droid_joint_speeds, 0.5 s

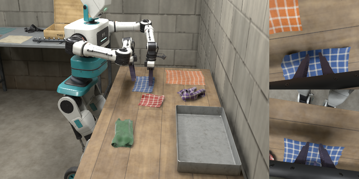R joints 83 4 -91 110 73 -92 95, 336 56 42, 16 3 -99, -18 98 0, 37. L joints 92 23 -104 95 91 -77 -98, 452 74 14, -1 0 -100, 18 -98 0, 36. Torso joints 329. Base. Camera 914 -1910 876, -25 88 -41, 96 28 0

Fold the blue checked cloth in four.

[0.00, 0.00, 0.00, -0.05, -0.01, 0.02, -0.05, 0.71, -0.01, -0.01, 0.01, -0.08, 0.01, -0.01, -0.07, 0.72, 0.000, 0.000, 0.000, 0.000]
